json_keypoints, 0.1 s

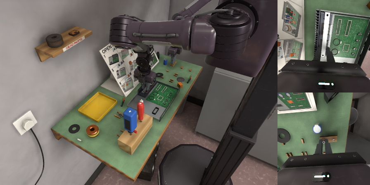R 402 -349 32, 0 0 -100, -1 -100 0, 8. L 424 -1 56, 0 -12 -99, -100 -1 0, 17. Base. Camera 33 731 804, 37 -62 -69, -86 -51 -1
{"right": {"points": [402.1, -349.1, 152.4, 402.1, -335.3, 32.4, 401.9, -363.1, 32.4]}, "left": {"points": [424.8, 12.9, 175.0, 406.0, -1.3, 55.9, 442.9, -0.8, 55.7]}, "base": [0.0, 0.0, 0.000]}

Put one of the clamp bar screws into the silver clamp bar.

{"right": {"points": [402.8, -343.8, 180.2, 402.8, -333.8, 60.2, 402.6, -353.8, 60.2]}, "left": {"points": [417.7, 27.1, 208.4, 401.6, 11.7, 89.1, 437.9, 18.2, 89.1]}, "base": [-0.1, -0.1, 0.000]}
